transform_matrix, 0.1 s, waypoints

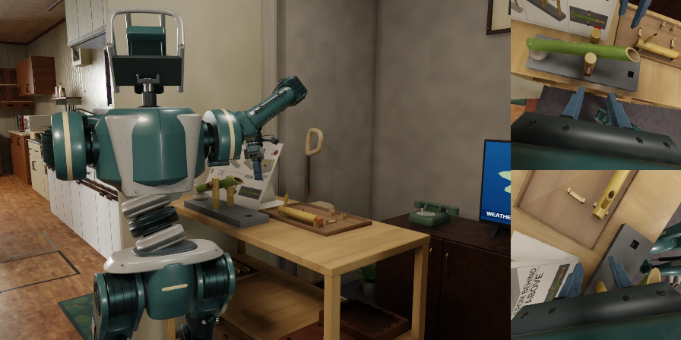R 340 -469 147, -24 1 -97, -81 56 20, 46. L 343 -222 199, 8 -52 -85, -98 -22 4, 40. Base. Camera -1180 229 433, 90 -41 -15, -41 -91 -1
right matrix: -0.541 -0.806 -0.239 0.340 -0.832 0.555 0.008 -0.469 0.126 0.204 -0.971 0.147; gripper: 0.046
left matrix: 0.203 -0.976 0.081 0.343 -0.826 -0.215 -0.520 -0.222 0.525 0.039 -0.850 0.199; gripper: 0.040
base: 0.000 0.000 0.000

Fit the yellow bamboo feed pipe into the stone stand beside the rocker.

right matrix: -0.610 -0.741 -0.281 0.329 -0.759 0.648 -0.064 -0.475 0.230 0.174 -0.958 0.141
left matrix: 0.204 -0.976 0.080 0.343 -0.824 -0.216 -0.523 -0.222 0.528 0.041 -0.848 0.199
base: 0.000 0.000 0.001
